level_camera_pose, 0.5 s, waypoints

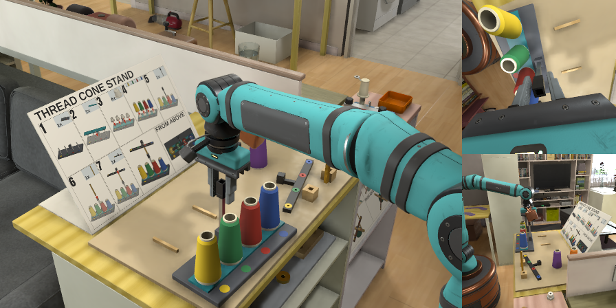R -17 660 890, -1 100 0, -79 0 62, 32. Camera 820, 0 53 85, 100 0 0
R496665473499600500421500562032

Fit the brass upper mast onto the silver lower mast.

R498650475500600500421500562032
